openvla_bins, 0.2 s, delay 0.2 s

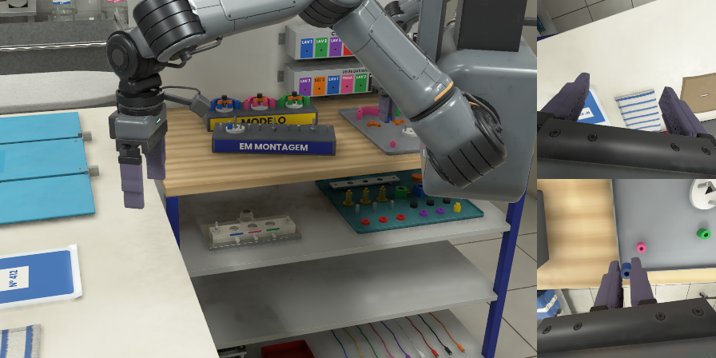R 339 -180 1998, -2 91 42, 91 -16 38, 15. L -189 10 1076, -2 91 42, -17 41 -90, 94. Base. Camera 770, 2 -91 -42

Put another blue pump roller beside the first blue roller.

89 123 125 129 113 123 30 128 128 128 128 128 128 255 128 128 128
